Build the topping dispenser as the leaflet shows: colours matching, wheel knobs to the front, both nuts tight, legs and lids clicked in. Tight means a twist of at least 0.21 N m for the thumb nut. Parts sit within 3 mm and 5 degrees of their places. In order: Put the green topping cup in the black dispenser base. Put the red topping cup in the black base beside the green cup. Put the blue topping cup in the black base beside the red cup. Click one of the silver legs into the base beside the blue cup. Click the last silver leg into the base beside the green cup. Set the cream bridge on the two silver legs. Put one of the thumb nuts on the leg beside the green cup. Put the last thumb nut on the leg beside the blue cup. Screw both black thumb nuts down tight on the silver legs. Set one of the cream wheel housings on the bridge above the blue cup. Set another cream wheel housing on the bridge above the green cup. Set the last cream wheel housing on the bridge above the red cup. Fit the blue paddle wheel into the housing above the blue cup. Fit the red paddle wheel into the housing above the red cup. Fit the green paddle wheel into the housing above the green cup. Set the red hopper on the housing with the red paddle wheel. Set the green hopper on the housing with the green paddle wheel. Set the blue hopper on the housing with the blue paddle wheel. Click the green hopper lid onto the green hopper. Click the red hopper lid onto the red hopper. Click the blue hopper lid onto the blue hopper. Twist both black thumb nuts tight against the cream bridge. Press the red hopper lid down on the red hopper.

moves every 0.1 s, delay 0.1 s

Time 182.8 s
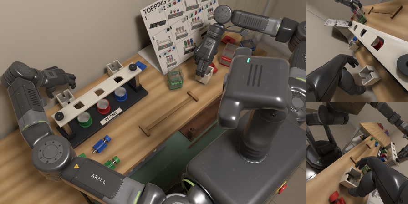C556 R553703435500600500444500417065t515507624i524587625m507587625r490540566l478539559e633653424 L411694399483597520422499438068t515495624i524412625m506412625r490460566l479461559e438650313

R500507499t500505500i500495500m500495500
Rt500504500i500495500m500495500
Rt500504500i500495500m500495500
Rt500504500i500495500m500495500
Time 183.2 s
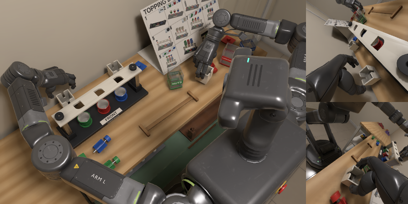C556 R553706435500600500444500417053t515513624i524581625m507581625r490540566l478539559e633654424 L411694399483597520422499438068t515495624i524412625m506412625r490460566l479461559e438650313

Rt501505500i499497500m500498500
Rt502520497i499491499m499492498r500501498l501500499
Rt503534492i498485497m499486496r500500497l501500497
Rt503537490i499482497m499483495
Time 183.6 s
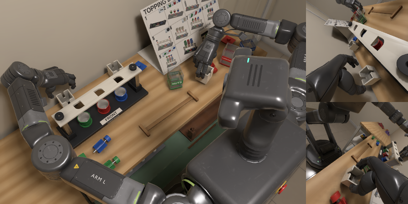C556 R553706435500600500444500417049t515515624i524579625m506579625r490540565l479539559e633654424 L410694399483597520422499438068t515495624i524412625m506412625r490460566l479461559e438650313

Rt503538489i499480496m500481495r500500497
Rr500500497l500500498
Ri498480496l500500498
R500494499r500500497l500500498
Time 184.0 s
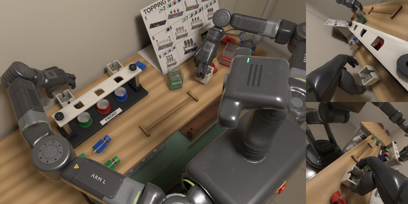C556 R553706435500600500444500417048t515516624i524578625m507579625r491540561l479540555e633654424 L411694399483597520422499438068t515495624i524412625m506412625r490460566l479461559e438650313

R500485499l500501498e500494500
R499474498r499501497l500501498e497489501
R496464497
R489457495500501500500l500501498
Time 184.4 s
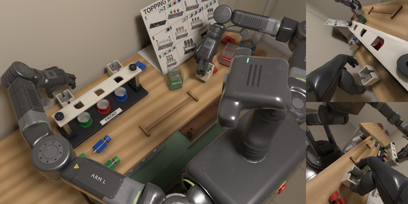C556 R553698435500600500444500417048t515516624i524578625m507579625r490540558l479541553e633651424 L410694399483597520422499438068t515495624i524412625m506412625r490460566l479461559e438650313

R479454493500503500500
R468454490500504500500r500501499
R459459487500504499500
R453464485500503500500e462481511
